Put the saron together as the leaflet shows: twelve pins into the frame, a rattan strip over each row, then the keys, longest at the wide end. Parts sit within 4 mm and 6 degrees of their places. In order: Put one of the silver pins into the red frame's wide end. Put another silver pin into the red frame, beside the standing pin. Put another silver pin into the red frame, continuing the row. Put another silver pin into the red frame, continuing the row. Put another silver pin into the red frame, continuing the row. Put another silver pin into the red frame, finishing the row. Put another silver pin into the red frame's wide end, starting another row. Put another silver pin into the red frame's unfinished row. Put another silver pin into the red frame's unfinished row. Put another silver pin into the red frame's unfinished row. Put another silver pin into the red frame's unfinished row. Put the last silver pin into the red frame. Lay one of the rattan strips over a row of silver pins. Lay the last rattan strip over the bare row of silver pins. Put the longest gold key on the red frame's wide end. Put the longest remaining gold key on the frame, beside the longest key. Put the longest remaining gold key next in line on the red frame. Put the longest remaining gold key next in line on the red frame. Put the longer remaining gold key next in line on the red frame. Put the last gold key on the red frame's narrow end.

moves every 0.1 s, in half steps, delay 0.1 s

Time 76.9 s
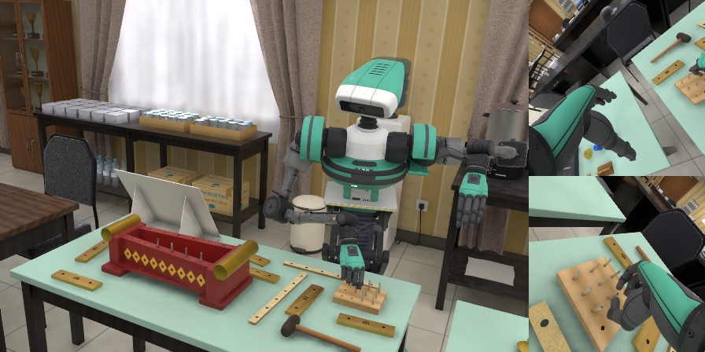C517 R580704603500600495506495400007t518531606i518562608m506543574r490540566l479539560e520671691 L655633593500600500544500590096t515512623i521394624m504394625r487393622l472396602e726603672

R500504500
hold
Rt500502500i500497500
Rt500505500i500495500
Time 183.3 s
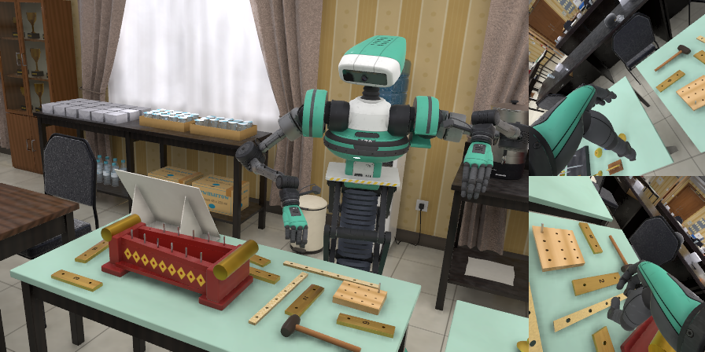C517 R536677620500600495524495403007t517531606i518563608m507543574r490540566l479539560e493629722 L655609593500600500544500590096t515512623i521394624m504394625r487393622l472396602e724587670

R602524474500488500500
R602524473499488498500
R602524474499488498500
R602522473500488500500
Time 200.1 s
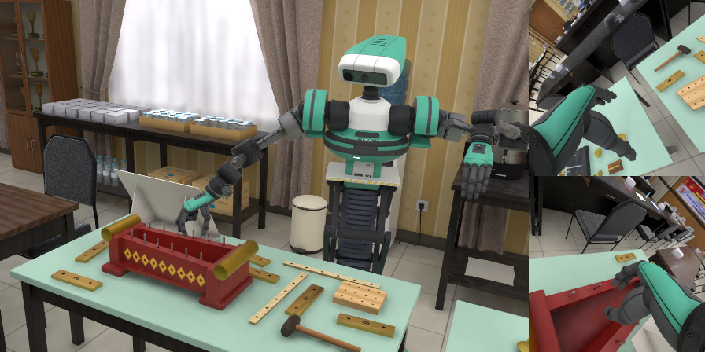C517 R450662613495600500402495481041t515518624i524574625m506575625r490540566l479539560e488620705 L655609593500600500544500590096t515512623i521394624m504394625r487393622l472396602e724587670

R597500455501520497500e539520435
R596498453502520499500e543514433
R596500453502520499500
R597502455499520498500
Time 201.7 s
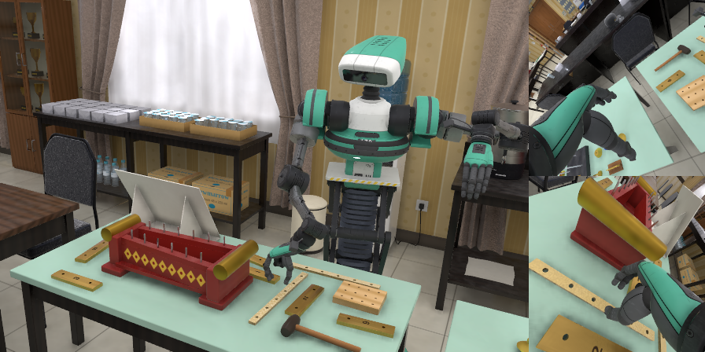C517 R518697602499600500414499551041t515519624i524575625m506575625r490540566l478539560e531635673 L655610593500600500544500590096t515512623i521394624m504394625r487393622l472396602e724587670

R504524502
hold
hold
hold
hold
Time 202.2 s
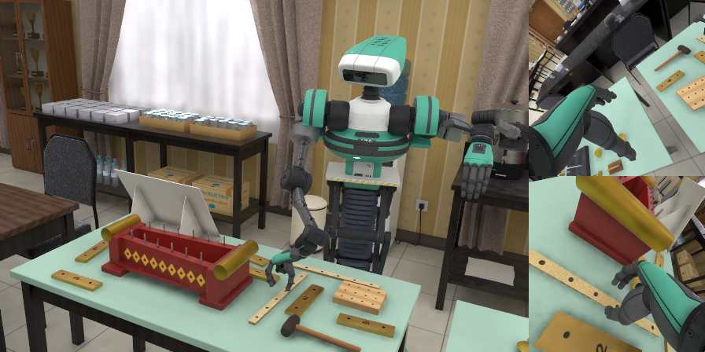C517 R519702603500600500414500552041t515519624i524575625m506575625r490540566l478539560e534635672 L655609593500600500544500590096t515512623i521394624m504394625r487393622l472396602e724587670

hold
R501502502
R501506502
R504508502
R504508502500502500500
R502508503
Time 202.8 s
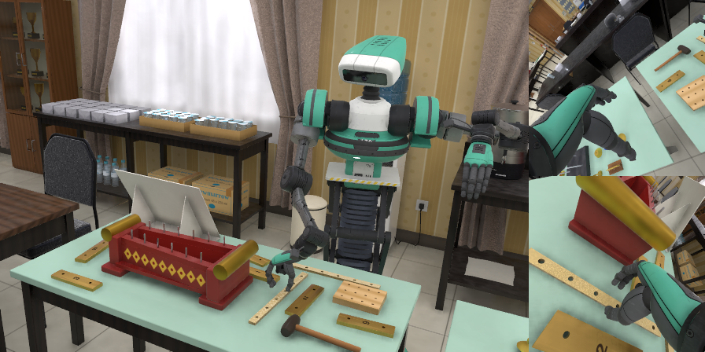C517 R519703603500600500414500552041t515519624i524575625m506575625r490540566l478539560e534636672 L655609593500600500544500590096t515512623i521394624m504394625r487393622l472396602e724587670

R501508502
R501510502
R501508502
R501508502
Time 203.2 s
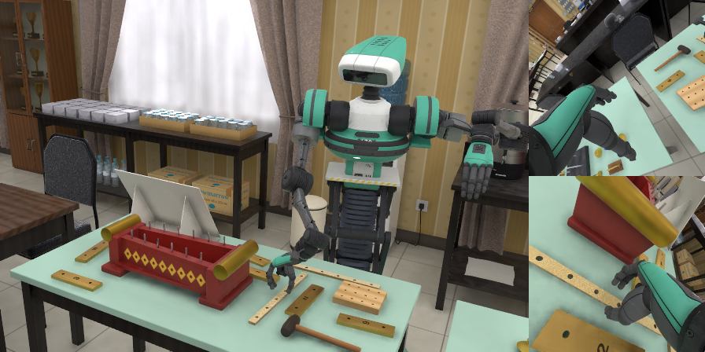C517 R520705604500600500415500552041t515519624i524575625m506575625r490540566l478539560e535636672 L655609593500600500544500590096t515512623i521394624m504394625r487393622l472396602e724587670

R501508502
R500510500
R500510500
R502510499
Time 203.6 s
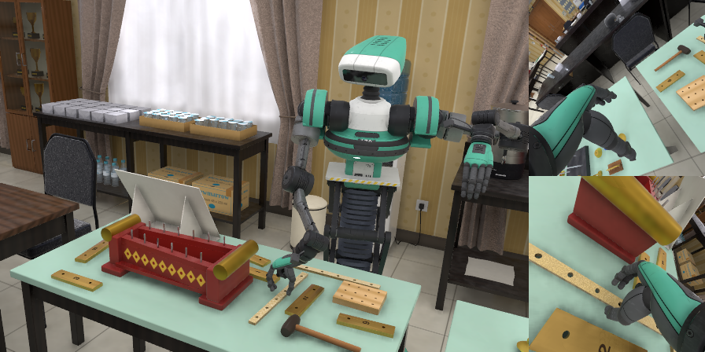C517 R520707604500600500415500552041t515519624i524575625m506575625r490540566l478539560e536636672 L655609593500600500544500590096t515512623i521394624m504394625r487393622l472396602e724587670

R500510500
R500508500
R500506500
R500506500
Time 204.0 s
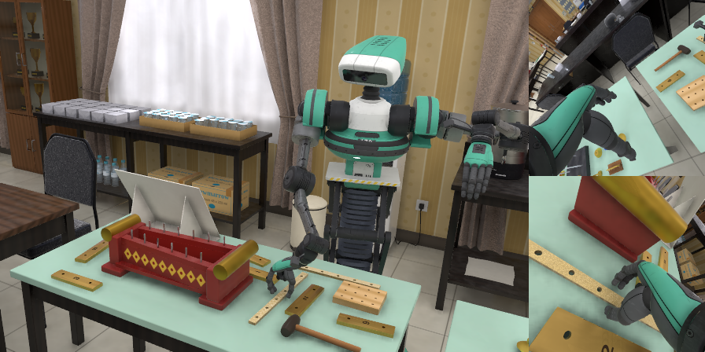C517 R520709604500600500415500552041t515519624i524575625m506575625r490540566l478539560e537635671 L655609593500600500544500590096t515512623i521394624m504394625r487393622l472396602e724587670

R500506500
R500506500
R500506500
R500504500
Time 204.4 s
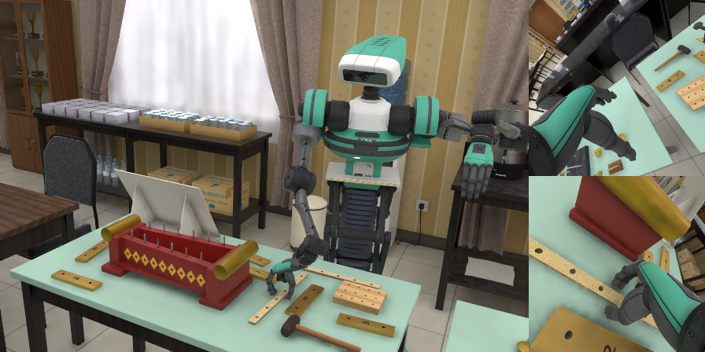C517 R520710604500600500415500552041t515519624i524575625m506575625r490540566l478539560e538635671 L655609593500600500544500590096t515512623i521394624m504394625r487393622l472396602e724587670

R500500500
hold
hold
hold
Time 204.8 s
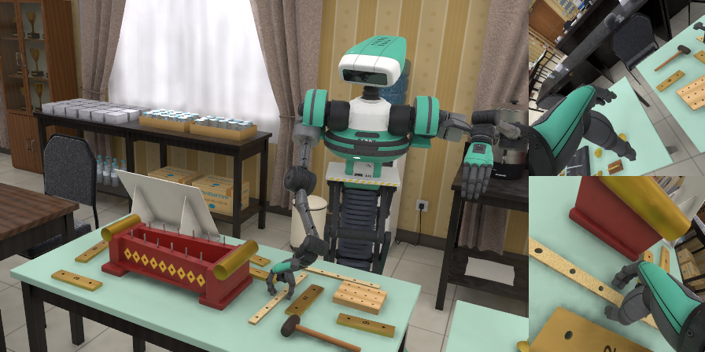C517 R520711604500600500415499552041t515519624i524574625m506575625r490540566l478539560e538635670 L655609593500600500544500590096t515512623i521394624m504394625r487393622l472396602e724587670

Rm500500501
hold
Rt500505500i500495500m500495500
Rm500495500
Rt500505500i500495500m500494500
Rt499504500i500495500m500495500
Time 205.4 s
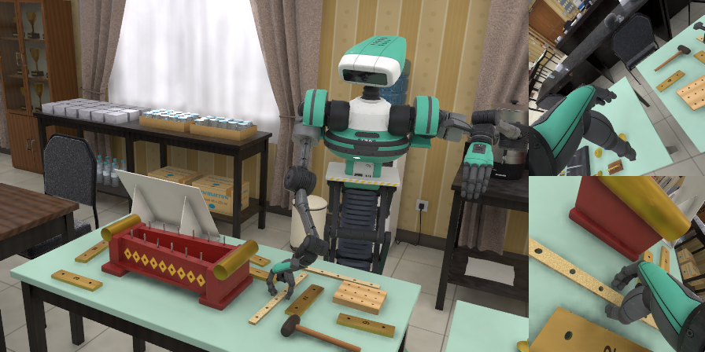C517 R520710604500600500415499552034t516522625i524571625m506571625r490540566l478539560e538635671 L655609593500600500544500590096t515512623i521394624m504394625r487393622l472396602e724587670

Rt499504500i500495500m500495500
Rt500504500i500495500m500495500
Rt500505500i500495500m500495500
Rt500505500i500495500m500495500
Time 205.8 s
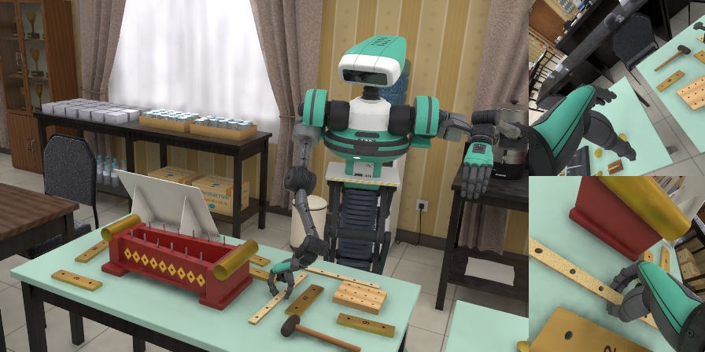C517 R520710604500600500415500552024t515526625i524565626m506566625r490540566l478539560e538635671 L655609593500600500544500590096t515512623i521394624m504394625r487393622l472396602e724587670

Rt500501500i500499500m500499500
Rt501508498i499497499m500497499r500500499l501500499
Rt501515495i499494497m500495497r500500497l501500497
Rt502519494i499492497m500492496
Rt501517495r500500497l501500497
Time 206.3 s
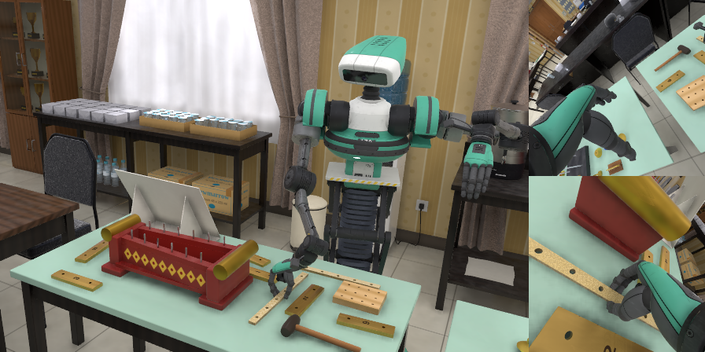C517 R520710604500600500415500552020t515529625i523563626m506564625r490540565l479539559e538635671 L655609593500600500544500590096t515512623i521394624m504394625r487393622l472396602e724587670

Rt501517495i499490497m499491497r500500497l501500497
Rr500500497
Rr500500497l500500498
Rr500500497l500500498
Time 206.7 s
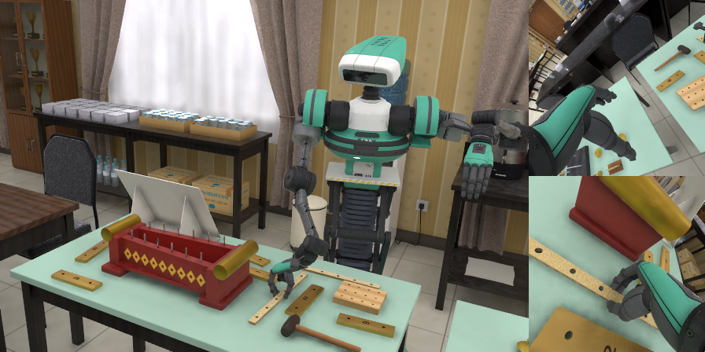C517 R520711604500600500415500552019t515529624i524563625m506563625r490540561l480539555e538635671 L655609593500600500544500590096t515512623i521394624m504394625r487393622l472396602e724587670

R500490500
R498472501r500501497l500501498
R494454499500496500500
R487438491500490500500
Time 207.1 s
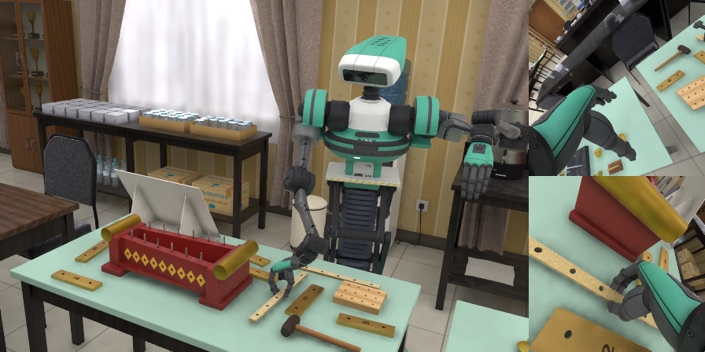C517 R520708604500600500415500552019t515529624i524563625m506563625r491540558l479540553e536635672 L655610593500600500544500590096t515512623i521394624m504394625r487393622l472396602e724587670

R480426480500482500500t502517495r499501499l500501499
R471416469500474500500
R465410463500468500500
R463408460500466500500i498491498r500501499l500501499
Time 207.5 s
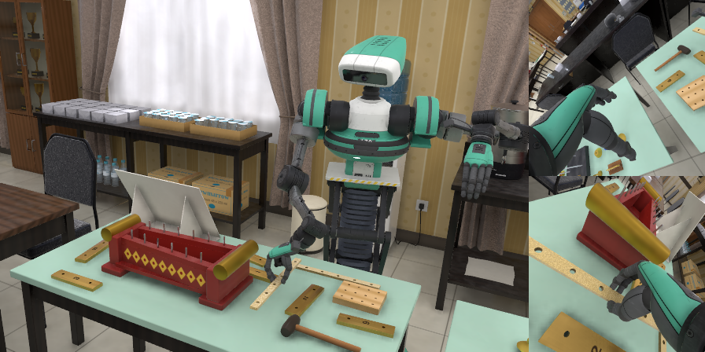C517 R516693600500600500409500541019t515529624i524563625m506563625r490541557l479541551e530635673 L655609593500600500544500590096t515512623i521394624m504394625r487393622l472396602e724587670

R459410462501466502500
R456410464501464502500e454468491
R450420470500464500500e450470499
R442434475500464500500e450474508
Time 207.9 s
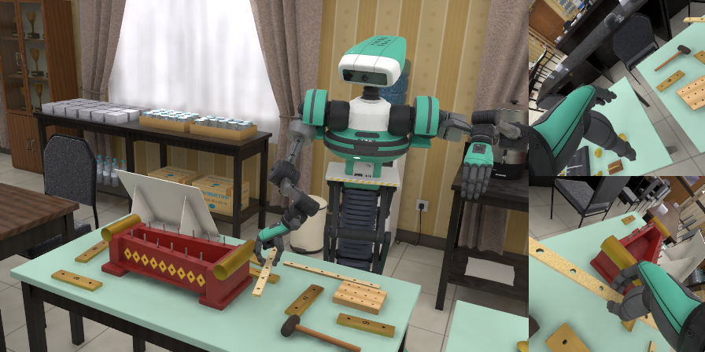C517 R507673591500600501401500516019t515529624i523563626m506563625r490542556l478542551e521629672 L655610593500600500544500590096t515512623i521394624m504394625r487393622l472396602e724587670

R433448483498464501500e449480516
R425462491498462501500
R416478499500462500500
R410490507500464500500
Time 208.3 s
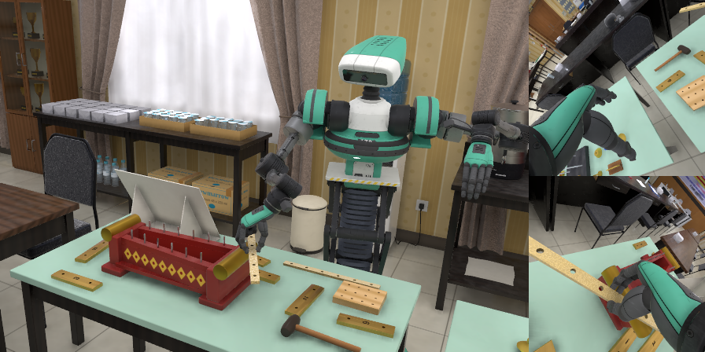C517 R493662587500600500401500489019t515529624i523563626m506563625r490542556l478542550e510625675 L655610593500600500544500590096t515512623i521394624m504394625r487393622l472396602e724587670

R404496513497464499500
R401498520497464499500
R401500527498464501500
R401502534498464501500e449480558
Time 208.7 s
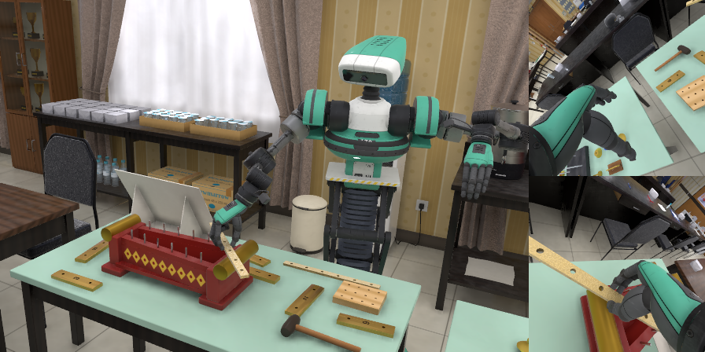C517 R473661590501600500407501463019t515529624i523563626m506563625r490542556l478542550e499622684 L655609593500600500544500590096t515512623i521394624m504394625r487393622l472396602e724587670

R400502540500464500500e452476559
R401500546500466500500e458476557
R405502548500468500500e465478553
R405500548497468499500
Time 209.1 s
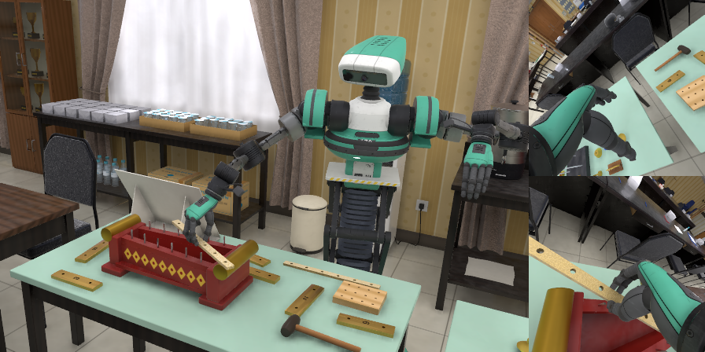C517 R452661598500600501420501440019t515529624i523563626m506563625r490542556l478542550e489618696 L655610593500600500544500590096t515512623i521394624m504394625r487393622l472396602e724587670

R404500551497468499500
R404500551500468500500
R413502546501472502500
R426506537498476501500
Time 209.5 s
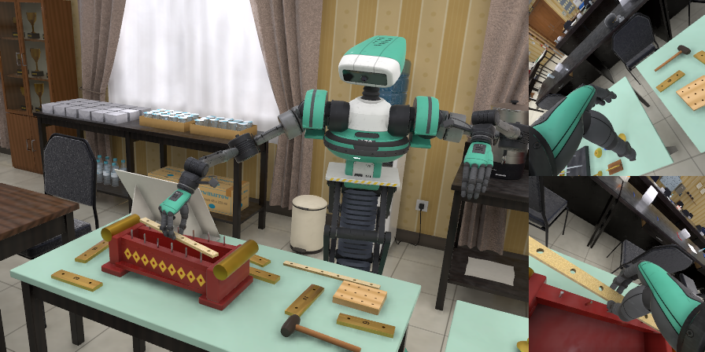C517 R432661609501600500437501422019t515529624i523563626m506563625r490542556l478542550e484613703 L655609593500600500544500590096t515512623i521394624m504394625r487393622l472396602e724587670

R451516527498482501500
R475526513t500517495r500501500
R492526505501498502500
hold
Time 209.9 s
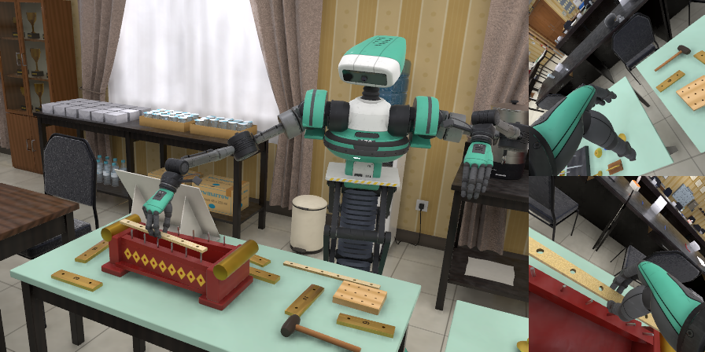C517 R420664615501600500448500415019t515529624i523563626m506563625r490542556l478542550e484611702 L655609593500600500544500590096t515512623i521394624m504394625r487393622l472396602e724587670

R500502500
hold
hold
R501500502
R503502505
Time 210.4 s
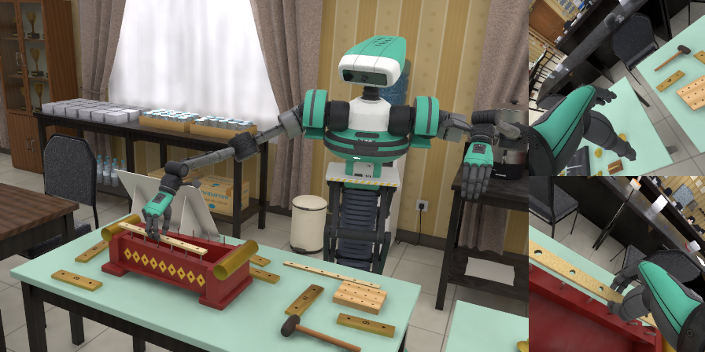C517 R420666615500600500447500415019t514529624i523563626m506563625r490543556l478542550e484612701 L655609593500600500544500590096t515512623i521394624m504394625r487393622l472396602e724587670

R505502508501500497500
R506502510
R505502508501500497500
R505504508501500497500
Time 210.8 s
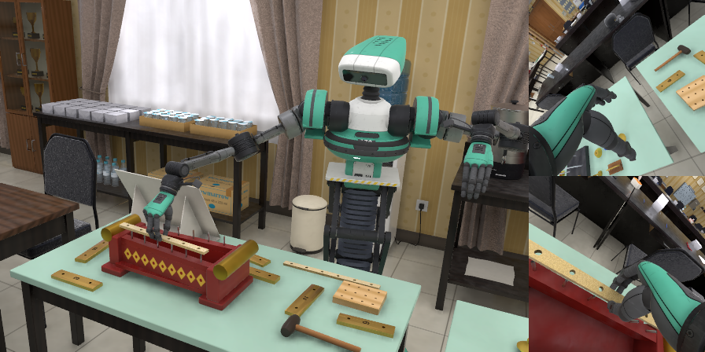C517 R421666616501600500448501415019t514529624i523563626m506563625r490543556l478542550e484612703 L655609593500600500544500590096t515512623i521394624m504394625r487393622l472396602e724587670

R505504508
R503502508501500497500
R504504507
R503504505
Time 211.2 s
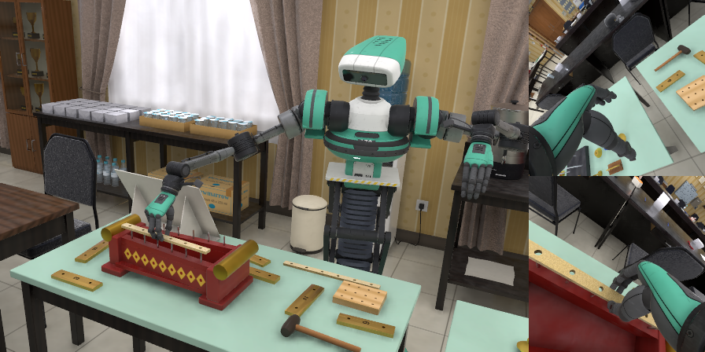C517 R422667618503600501448502415019t514529624i523563626m506563625r490543556l478542550e484613705 L655609593500600500544500590096t515512623i521394624m504394625r487393622l472396602e724587670

R502504503
R501504502
R500504500t502517495
R500504500
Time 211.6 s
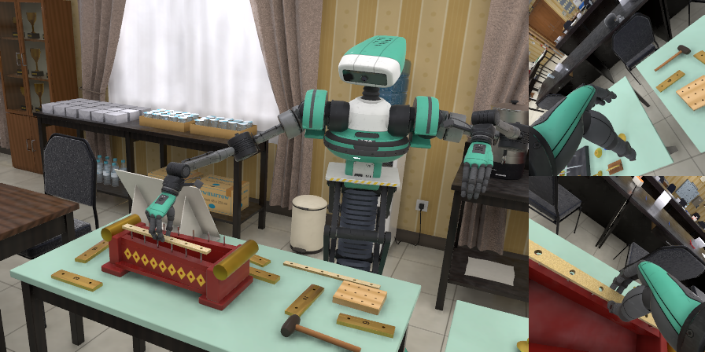C517 R422668619503600501448503415019t514529624i523563626m506563625r490543556l478542550e484613706 L655609593500600500544500590096t515512623i521394624m504394625r487393622l472396602e724587670

R500504500
R500506500
R500506500
R500506500
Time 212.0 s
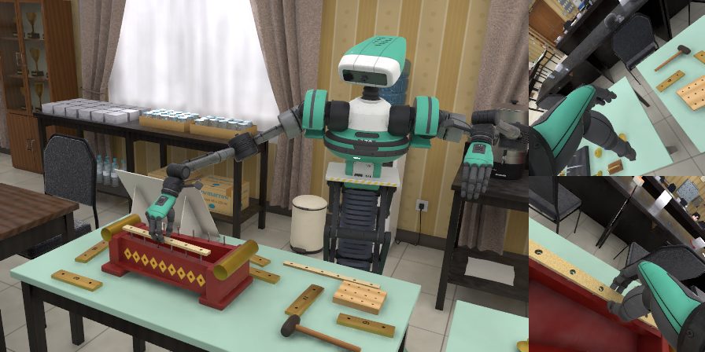C517 R422670619504600501448503415019t514529624i523563626m506563625r490543556l478542550e484613705 L655609593500600500544500590096t515512623i521394624m504394625r487393622l472396602e724587670

R500508500
R500510500
R500510500
R500510500
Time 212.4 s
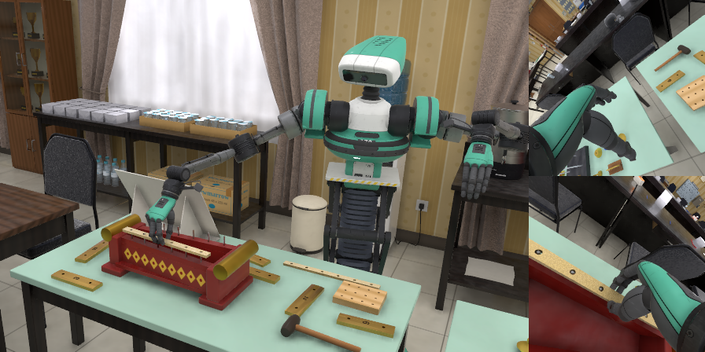C517 R422671619504600501448503415019t514529624i523563626m506563625r490543556l478542550e484614705 L655609593500600500544500590096t515512623i521394624m504394625r487393622l472396602e724587670

R500510500
R500510500
R500510500
R500510500
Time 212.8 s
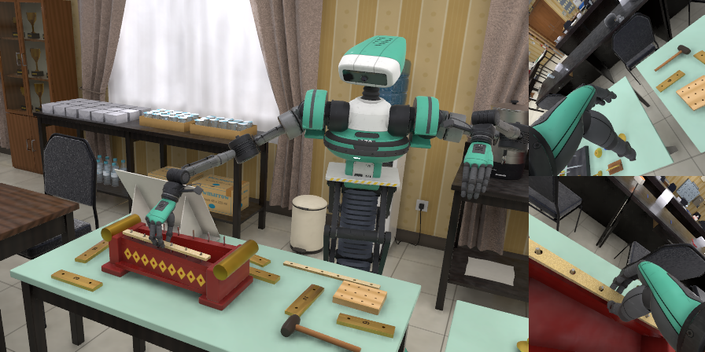C517 R422674619504600501448503415019t514529624i523563626m506563625r490543556l478542550e485615704 L655609593500600500544500590096t515512623i521394624m504394625r487393622l472396602e724587670

R501510502500502500500
R501510502
R500510500
R500508500
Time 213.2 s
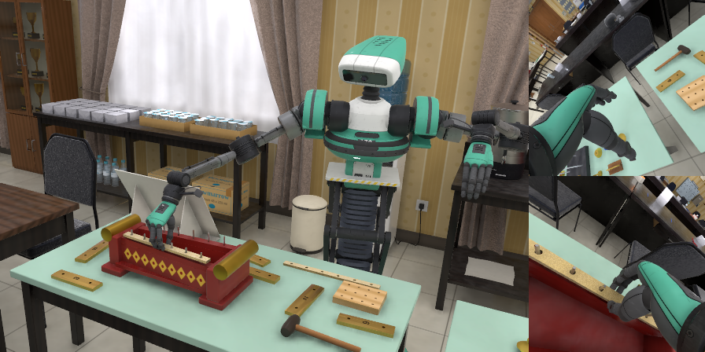C517 R422676619504600501447503415019t514529624i523563626m506563625r490543556l478542550e485615704 L655609593500600500544500590096t515512623i521394624m504394625r487393622l472396602e724587670

hold
hold
R500500500
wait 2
R500498500500498500500t501510497i500494498m500495498
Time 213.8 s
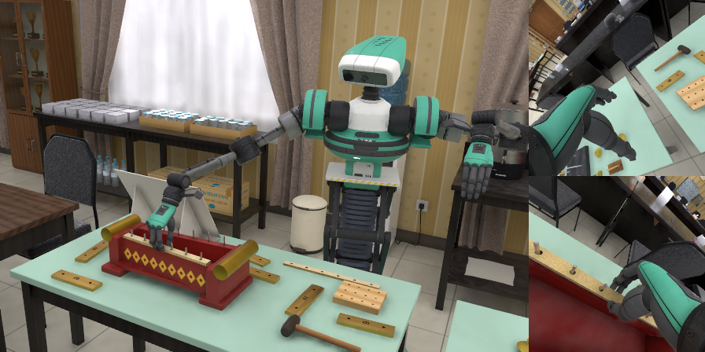C517 R422677619504600501447503415019t514529624i523563626m506563625r490543556l478542550e486616703 L655609593500600500544500590096t515512623i521394624m504394625r487393622l472396602e724587670

Rt500502500i500499500m500499500
Rt500499500i500501500m500501500
R500496500t500499500i499502500m500502500
R502482499t500499500i500502500m500502500
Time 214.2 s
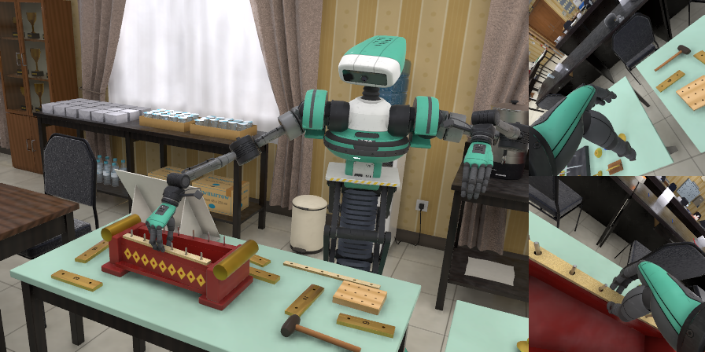C517 R422677619504600501448503415022t514527625i523564626m506564626r490543556l478542550e486616703 L655609593500600500544500590096t515512623i521394624m504394625r487393622l472396602e724587670

R506464501t500501500i500499500m500499500
R525458506t500497500i500505500m500504500r500499502l500499501
R550464511t500492500i500510500m500509500r500497503l500499503
R579478516r500498506l501498506
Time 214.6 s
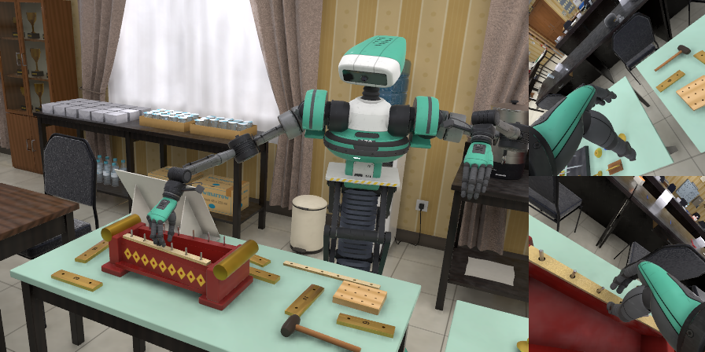C517 R425671619503600501448502415024t514527625i523565626m506565626r490543556l478542551e484614707 L655609593500600500544500590096t515512623i521394624m504394625r487393622l472396602e724587670

R600492520t501495500r500499504l500499504e483474577
R611500522501498497500i500501500r500500503
R614502520r500500502l500500502
R614500520499498498500r500500502
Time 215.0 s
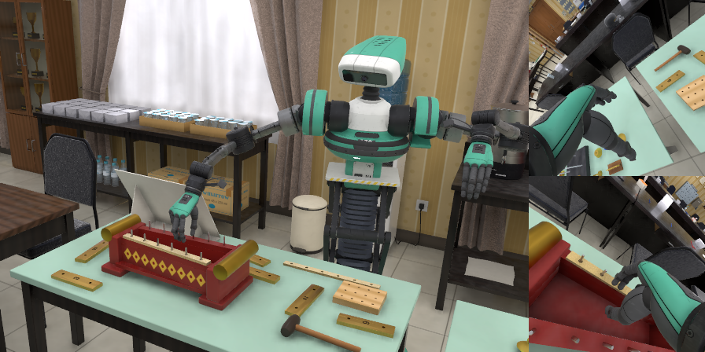C517 R444668622502600501448502415040t515519625i523575626m506574626r490541562l478540556e480609723 L655609593500600500544500590096t515512623i521394624m504394625r487393622l472396602e724587670

R613500521r500500502
R610500520502496499500r500500502l500500502
R609500519r500500502
R609502519r500500502
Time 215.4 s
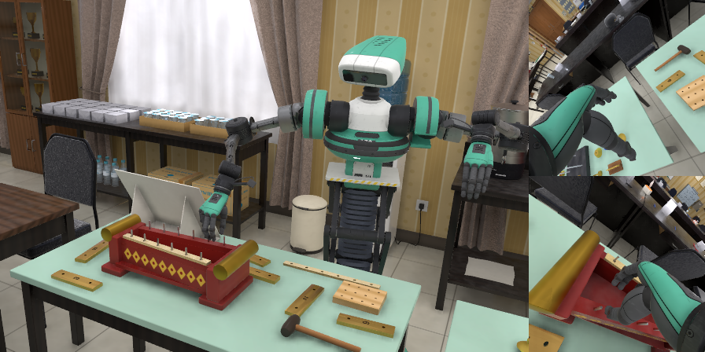C517 R467668626502600500449501414040t515519625i523574626m506574626r490540564l478540558e479603731 L655609593500600500544500590096t515512623i521394624m504394625r487393622l472396602e724587670

R611506518499498498500l501499501
R609512519
R609518519500498500500
R605524516500498500500
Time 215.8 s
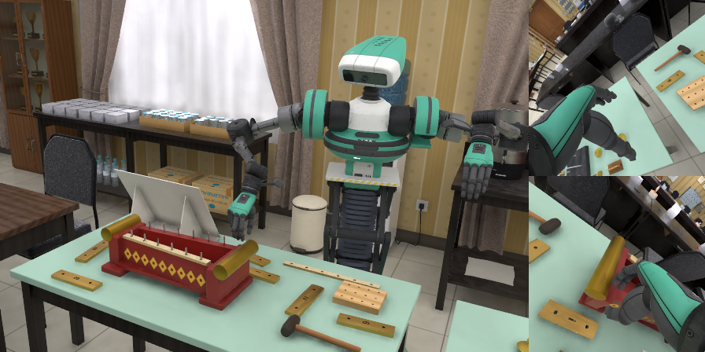C517 R491670630502600500451501413040t515519625i523574626m506574626r490540566l479539559e481607733 L655609593500600500544500590096t515512623i521394624m504394625r487393622l472396602e724587670

R606536518
R605544516502496499500
R604538515
R602538516
